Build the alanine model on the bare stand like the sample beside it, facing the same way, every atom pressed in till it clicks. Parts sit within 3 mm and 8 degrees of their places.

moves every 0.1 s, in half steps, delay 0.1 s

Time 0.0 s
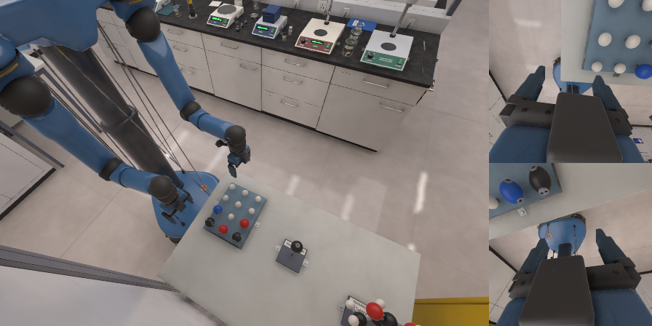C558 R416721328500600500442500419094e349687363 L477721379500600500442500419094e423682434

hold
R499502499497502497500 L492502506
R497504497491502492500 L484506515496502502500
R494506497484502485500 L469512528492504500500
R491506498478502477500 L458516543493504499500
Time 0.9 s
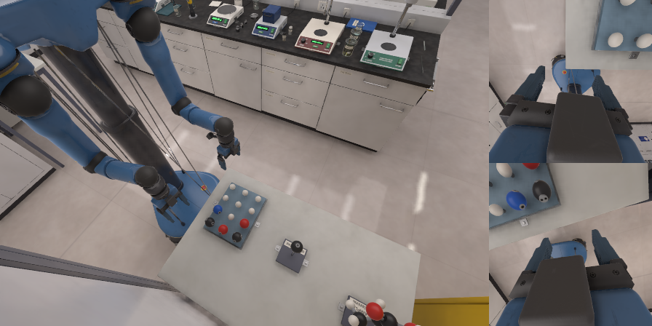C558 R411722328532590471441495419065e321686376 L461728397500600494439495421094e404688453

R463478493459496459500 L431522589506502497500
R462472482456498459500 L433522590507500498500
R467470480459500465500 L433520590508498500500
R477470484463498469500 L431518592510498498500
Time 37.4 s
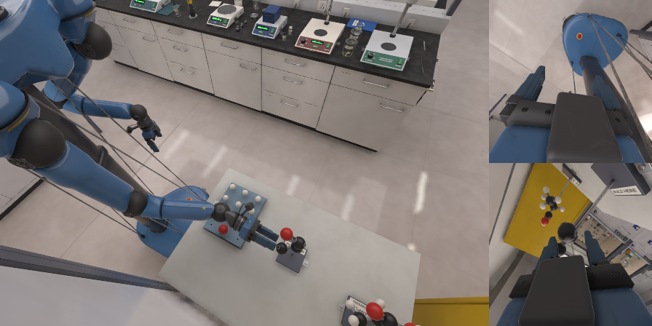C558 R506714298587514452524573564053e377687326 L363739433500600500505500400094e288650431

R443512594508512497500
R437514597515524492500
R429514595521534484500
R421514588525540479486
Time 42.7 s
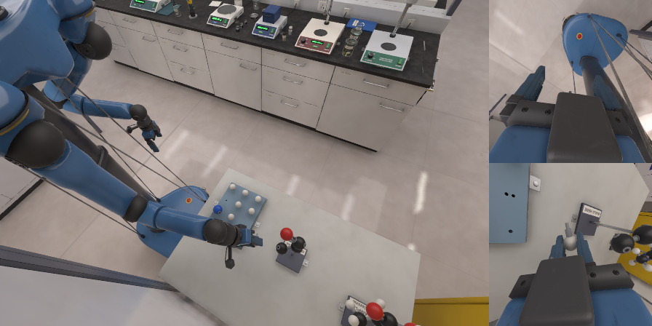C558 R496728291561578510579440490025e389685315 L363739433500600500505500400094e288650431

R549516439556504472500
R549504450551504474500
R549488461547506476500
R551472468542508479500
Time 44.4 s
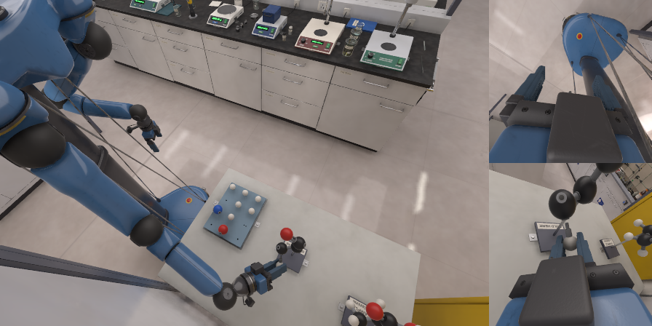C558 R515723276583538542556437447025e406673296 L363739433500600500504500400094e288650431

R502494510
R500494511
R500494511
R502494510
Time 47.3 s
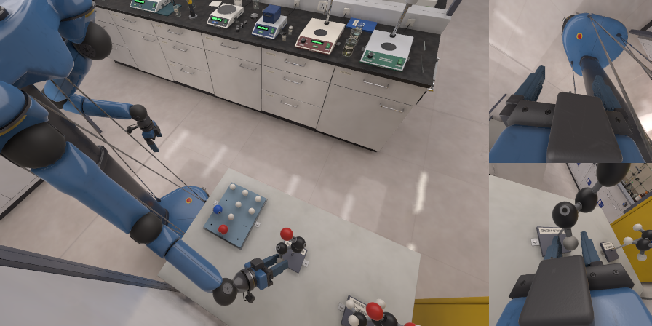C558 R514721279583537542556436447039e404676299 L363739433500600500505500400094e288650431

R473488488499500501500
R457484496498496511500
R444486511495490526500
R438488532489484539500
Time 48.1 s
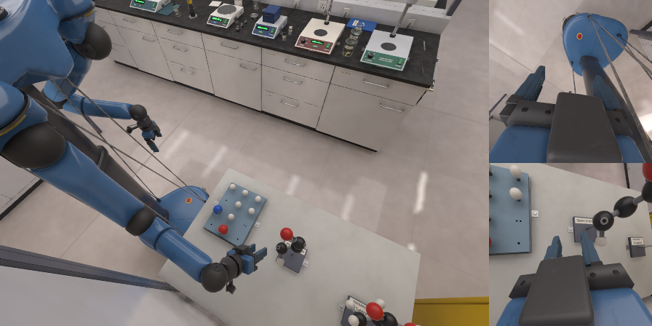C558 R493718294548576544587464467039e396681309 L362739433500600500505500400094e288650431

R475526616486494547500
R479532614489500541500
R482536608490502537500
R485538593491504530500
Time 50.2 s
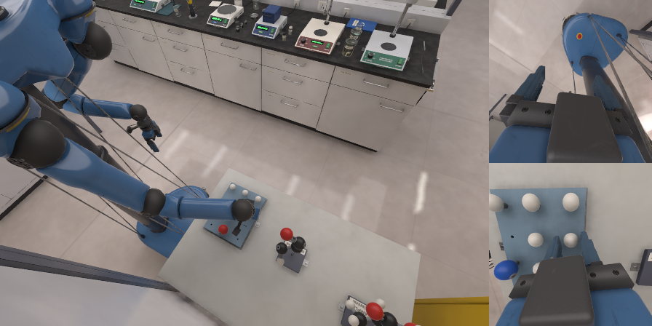C558 R488742334511594532594500467039e402681322 L363739434500600500504500400094e288650431

hold
R500502500
hold
hold
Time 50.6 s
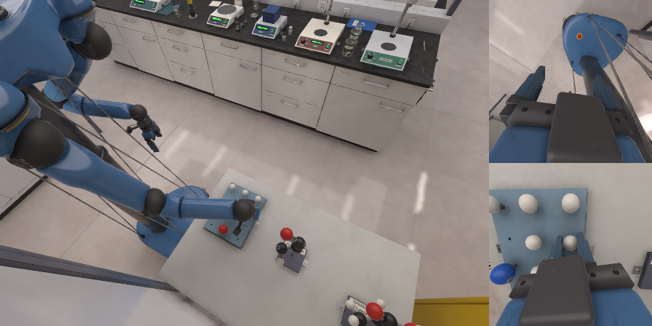C558 R488743334511594532594500467026e403681322 L363739433500600500504500400094e288650431

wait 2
R500492500
R500482500
R500470500
R501462499
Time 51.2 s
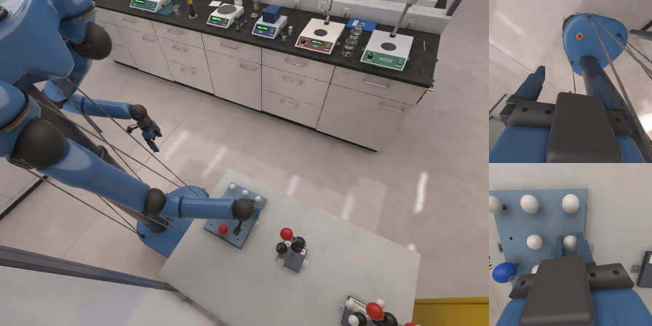C558 R488740334511594532594500467026e402681323 L363739433500600500505500400094e288650431

R509456484501500496500
R517454467501500490500
R524446451501500487500
R526438440501500484500
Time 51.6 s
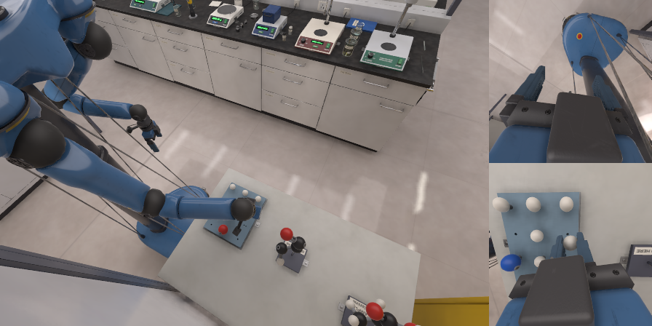C558 R491730329516593533594495467026e403680320 L363739434500600500504500400094e288650431

R524432430501498479500
R520428426499498475500
R514424423500496470500
R513426422499496466500
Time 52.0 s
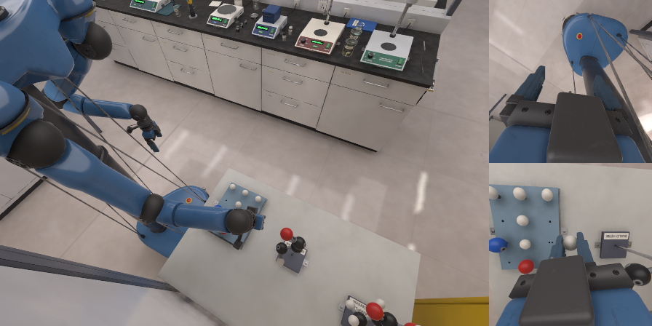C558 R496715314531589533593479468026e402680315 L363739433500600500505500400094e288650431

R515432416500496459500
R522438414501498452500
R531460425503504456500
R539484440503508465500
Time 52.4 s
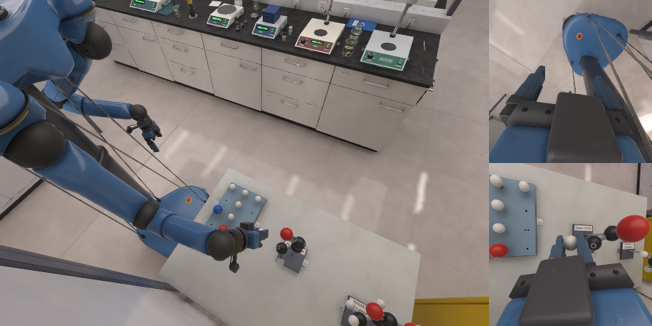C558 R500701295557575534582451470026e398681309 L363739433500600500504500400094e288650431

R535504465502506477500
R525516488
R515516498
R507508501
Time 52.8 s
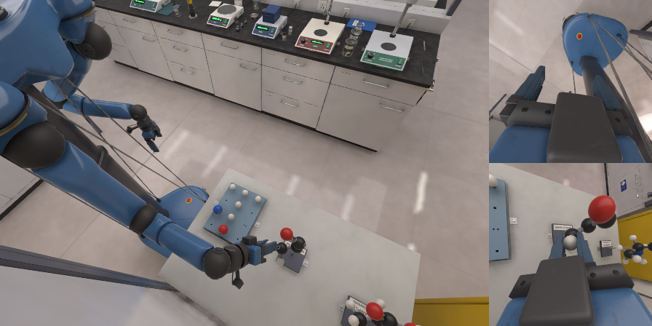C558 R506702289568566533574441467026e399680308 L363738433500600500505500400094e288650431

R501502501500500500500
hold
hold
hold
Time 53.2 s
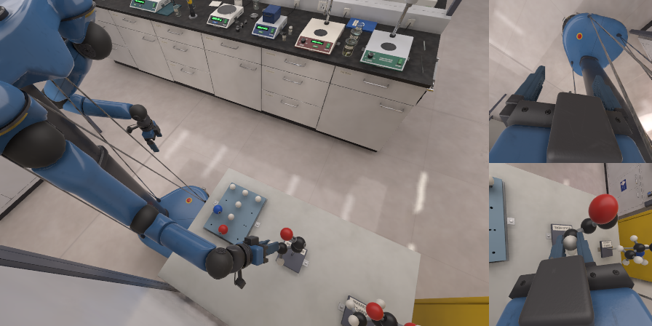C558 R507702289568566533574441467026e399680308 L363739433500600500504500400094e288650431

hold
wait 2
R501504499
R504508498
R507510501500500497500
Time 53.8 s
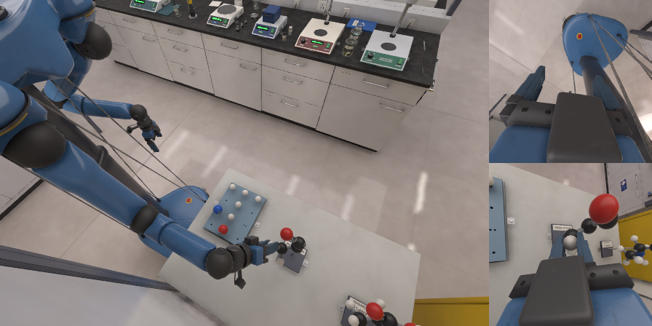C558 R507703289568566533574441467026e399680308 L363739433500600500504500400094e288650431

R510512501
R510514501
R513514501
R514516499
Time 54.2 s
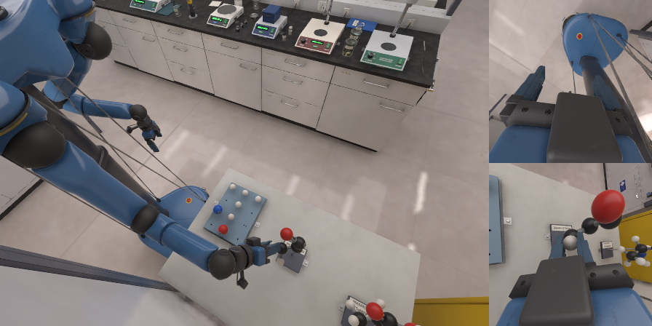C558 R509706289568565533573440467026e400680308 L363739433500600500504500400094e288650431

R517522499
R521526501
R523530499
R523528499
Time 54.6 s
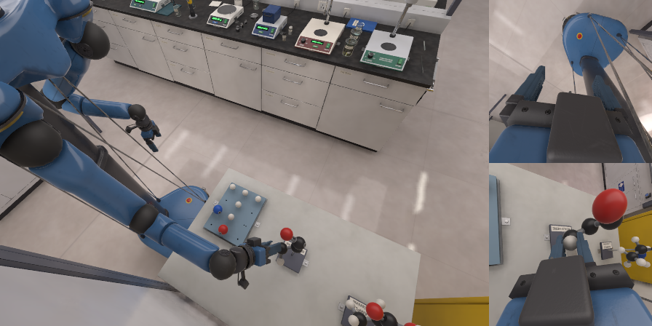C558 R509706289569564533572439467026e401679307 L361739434501600500504500400094e288650431

R523528499499502504500
hold
hold
R514520499
R507510498
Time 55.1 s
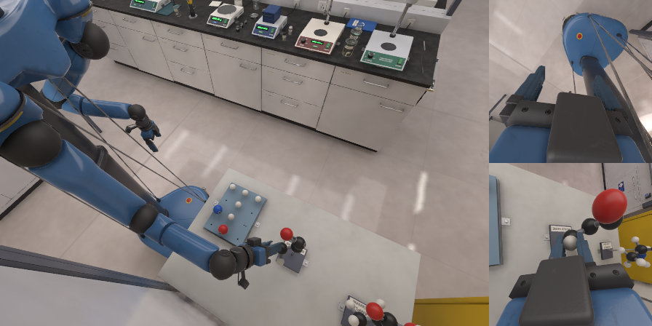C558 R509706289569564533572439467025e401679307 L361739434501600500504500400094e288650431

R506504500
R503502500500500503514
R501500501
hold
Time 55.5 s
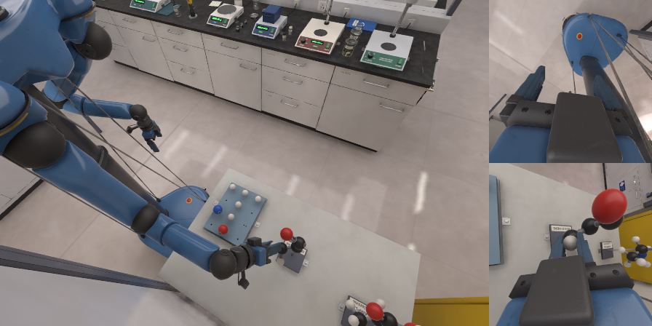C558 R509706289569565533573440467025e400680308 L363739433500600500505500400094e288650431

hold
hold
hold
hold
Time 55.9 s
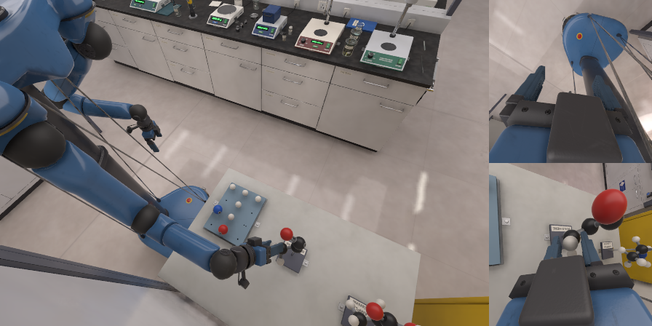C558 R510706289568565533573440467039e400680308 L363738433500600500505500400094e288650431

R494496497
R490490493
R484484491
R476480491500502500500
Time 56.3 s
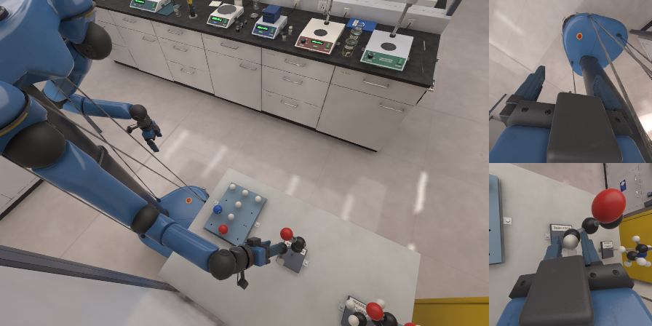C558 R508705288568565533573440467039e399680307 L363738433500600500505500400094e288650431

R460482496501506501500
R444488505504512504500
R433500531513524504500
R432510559520536502500
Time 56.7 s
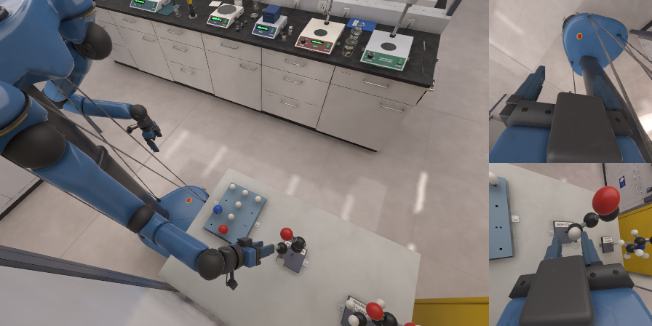C558 R498702288570566530571443460039e389684313 L363738433500600500504500400094e288650431

R437514583528546499500
R441510596537550493500
R440508600543546488500
R436508599546540485514
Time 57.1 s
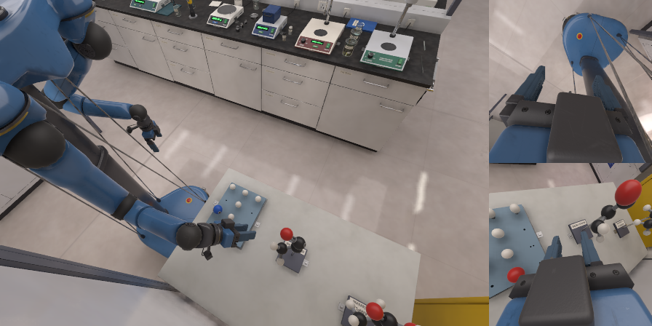C558 R484704307579558518550455426039e362688328 L363739434500600500505500400094e288650431

R430516590549534485500
R421526582549526488500
R415542568541520494500
R411558552534516499500
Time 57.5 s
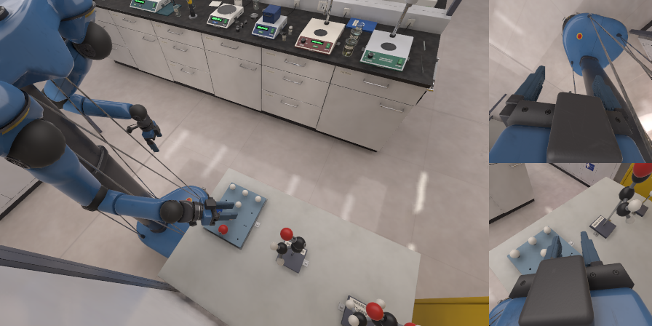C558 R468709326588544516526481405042e335682331 L363738434500600500504500400094e288650431

R414574534526510505500
R416582523516506509500
R430576514508504512500
R444566508503502511500
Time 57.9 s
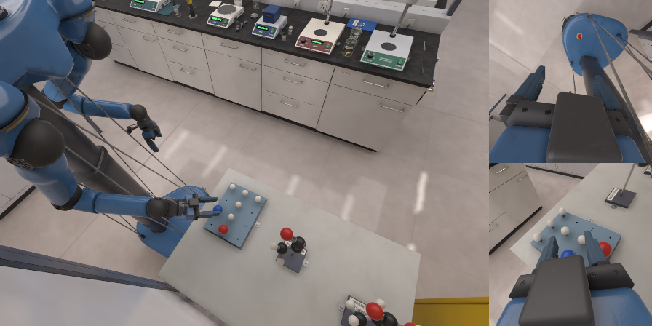C558 R448726334587546516519499402053e320675329 L362739433500600500504500400094e288650431

R469548504502502507500
R490534505500500506500
R504518504
R507508501
